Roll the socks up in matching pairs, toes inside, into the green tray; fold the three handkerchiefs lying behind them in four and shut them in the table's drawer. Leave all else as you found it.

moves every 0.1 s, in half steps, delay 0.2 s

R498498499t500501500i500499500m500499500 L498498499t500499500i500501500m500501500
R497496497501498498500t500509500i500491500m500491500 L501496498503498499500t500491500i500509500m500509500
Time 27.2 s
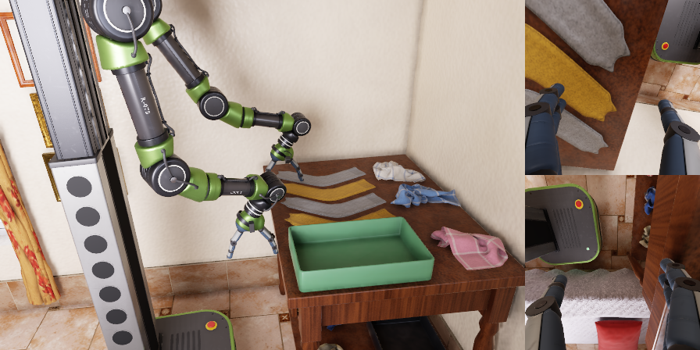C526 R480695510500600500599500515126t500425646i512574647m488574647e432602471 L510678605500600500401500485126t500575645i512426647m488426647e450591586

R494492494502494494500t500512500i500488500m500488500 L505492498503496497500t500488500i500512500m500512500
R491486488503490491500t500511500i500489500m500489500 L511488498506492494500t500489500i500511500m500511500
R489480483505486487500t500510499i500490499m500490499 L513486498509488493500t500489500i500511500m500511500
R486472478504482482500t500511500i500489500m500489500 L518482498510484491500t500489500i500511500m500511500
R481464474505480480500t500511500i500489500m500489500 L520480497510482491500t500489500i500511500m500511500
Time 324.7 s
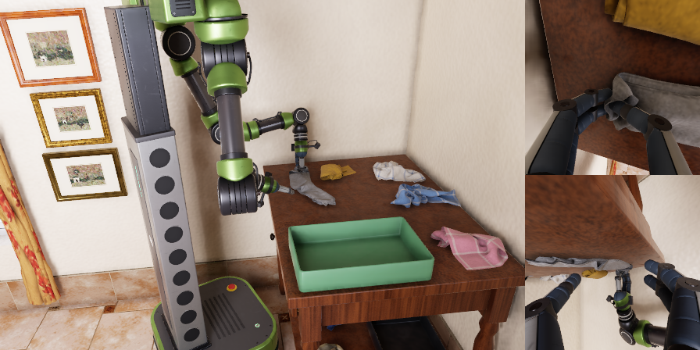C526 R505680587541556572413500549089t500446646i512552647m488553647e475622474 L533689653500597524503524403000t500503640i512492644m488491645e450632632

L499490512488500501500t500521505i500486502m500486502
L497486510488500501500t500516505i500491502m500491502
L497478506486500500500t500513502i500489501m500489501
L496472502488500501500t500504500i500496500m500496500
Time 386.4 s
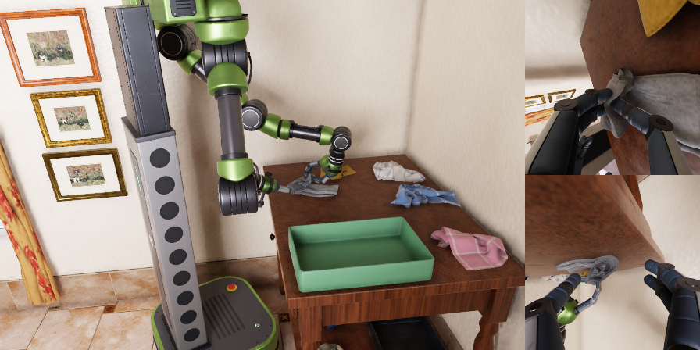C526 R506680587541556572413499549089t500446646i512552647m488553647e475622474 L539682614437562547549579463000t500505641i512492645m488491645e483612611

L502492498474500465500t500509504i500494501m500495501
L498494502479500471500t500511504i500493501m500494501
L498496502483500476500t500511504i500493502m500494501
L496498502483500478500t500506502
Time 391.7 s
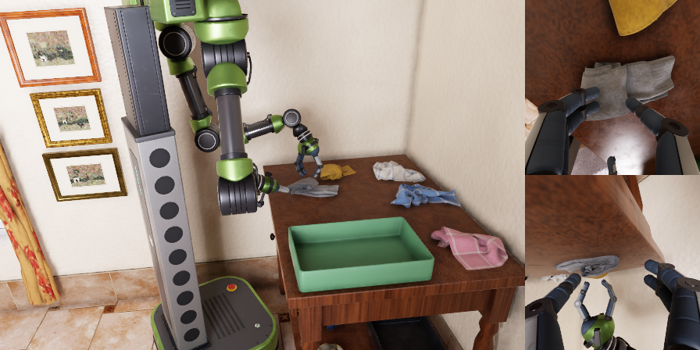C526 R506680587541556572413499549089t500446646i512552647m488553647e475622474 L537678614502600498580497440036t500528645i512474647m488474647e436636624

L451520534476500465500i500497500
L465514526483500474500
hold
L491502505
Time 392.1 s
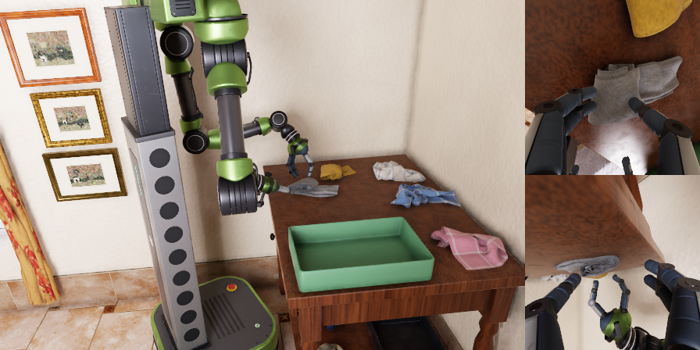C526 R505680587541556572413500549089t500446646i512552647m488553647e475622474 L530680619516598487578479442044t500531645i512470647m488470647e422637624

L496500502498500498500
hold
hold
hold
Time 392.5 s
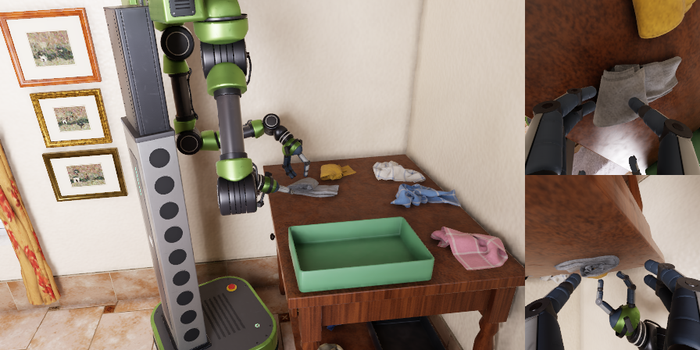C526 R505680587541556572413500549089t500446646i512552647m488553647e475622474 L528681621523596483577472443045t500532645i512469647m488469647e417637623

L498512500495498493500t500503500i500497500m500497500
L498524500490498487500t500504500i500496500m500496500
L496536502488498484500
L496540502490500487500t500499500i500501500m500501500
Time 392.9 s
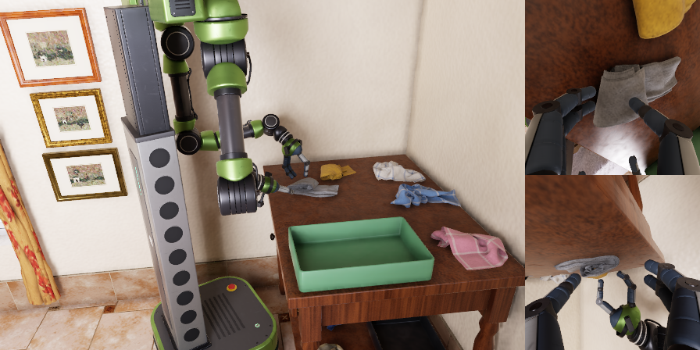C526 R505680587541556572413500549089t500446646i512552647m488553647e475622474 L528681621524595482577470443048t500533645i512468647m488468647e417637623

L498536500493500491500t500499500
L500526498495500493500t500496500i500504500m500504500
L504514497t500493499i500506499m500506499
L504508497497500496500t500497500i500503500m500503500
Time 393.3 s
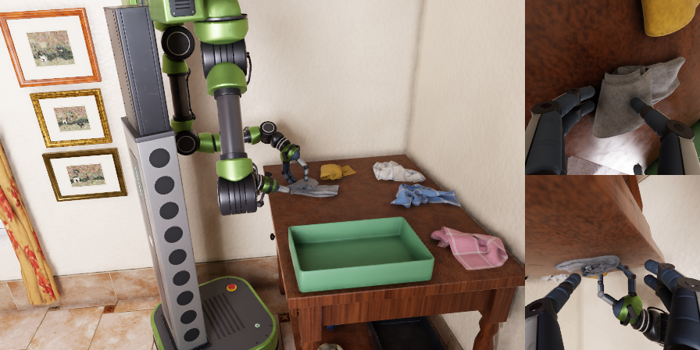C526 R505680587541556572413500549089t500446646i512552647m488553647e475622474 L528687621531592477574462445049t500534645i512467647m488468647e414637622

L504502497497500494500t500495499i500505499m500505499
L502500496495500493500t500485496i500512497m500512497
L502500496495500493500t500473490i500521494m500522494
L502500496495500493500t500471487i500524492m500524492
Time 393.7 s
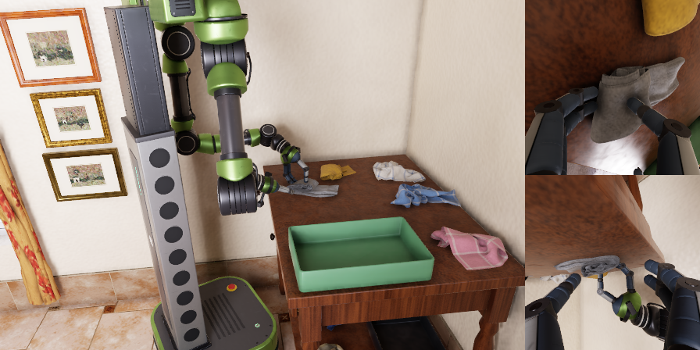C526 R505680587541556572413500549089t500446646i512552647m488553647e475622474 L529689620533591475573459446038t500528645i512473646m488473646e414637622

L504500497495500493500t500481492i500518495m500518495
L504500497495500493500t500490497i500510497m500510497
L504500497495500493500t500495500i500505499m500505499
L502500496495500493500t500513507i500491504m500491504
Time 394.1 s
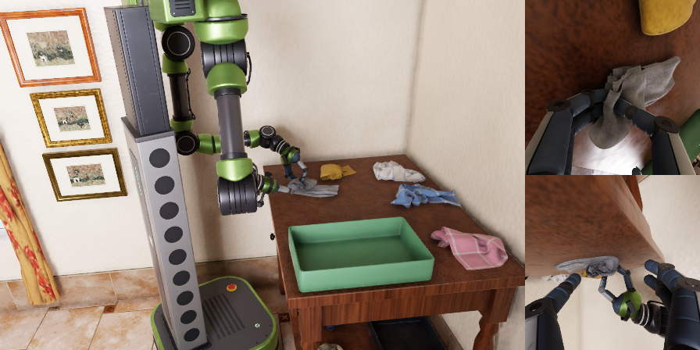C526 R505680587541556572413500549089t500446646i512552647m488553647e475622474 L530689620536589473572455447003t500509639i512489642m488489642e414637622

L502500496495500491500t500515507i500490505m500490504
L502500496495500491500t500511505i500493503m500493503
L502500496495500491500t500498500i500501500m500502500
L502500498493500491500t500489497i500508498m500508498
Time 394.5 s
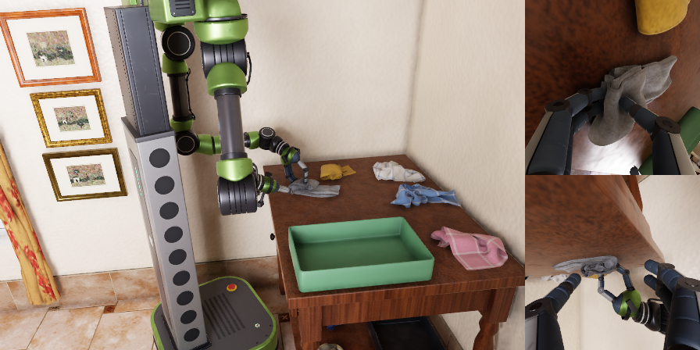C526 R505680587541556572413500549089t500446646i512552647m488553647e475622474 L530689619540587470570450449021t500520645i512481647m488481646e414637622

Lt500485494i500511496m500512496
L500500500497500496500t500490496i500508497m500508497
Lt500496499i500504499m500504499
Lt500496499i500504499m500504499
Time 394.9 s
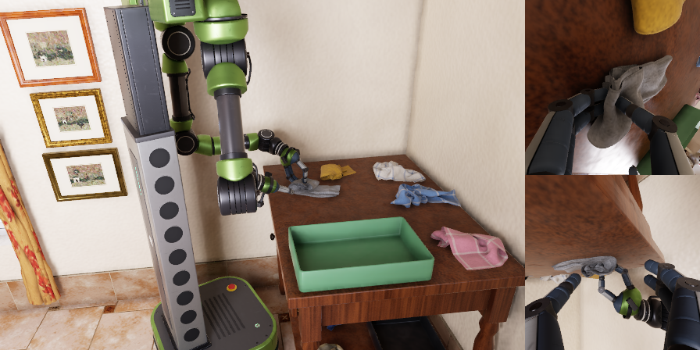C526 R505680587541556572413500549089t500446646i512552647m488553647e475622474 L531689618543584468568446450006t500511643i512488645m488488645e413637622

Lt500487494i500511496m500511496
Lt500476486i500519491m500520491
Lt500476486i500520491m500520491
Lt500476486
hold
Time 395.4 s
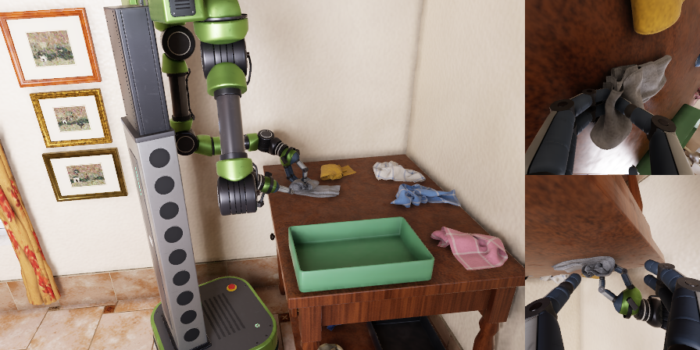C526 R505680587541556572413500549089t500446646i512552647m488553647e475622474 L531689618544584467568446450003t500510643i512490644m488490644e413637621

hold
hold
Lm500519491
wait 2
L494498503502502502500
L485498508503504504500
L474496515507508507500
L463494522509512509500
L450490528512514514500
L442490531514514516500
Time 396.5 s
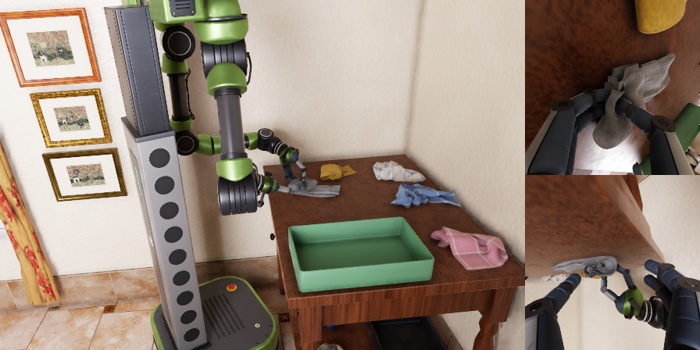C526 R505680587541556572413500549089t500446646i512552647m488553647e475622474 L529689620541586468568448447003t500510643i512490644m488490644e413637621

L436488532514514516500
L434488532514514516500
L446488526516512518500
L464488516516510518500i500520491
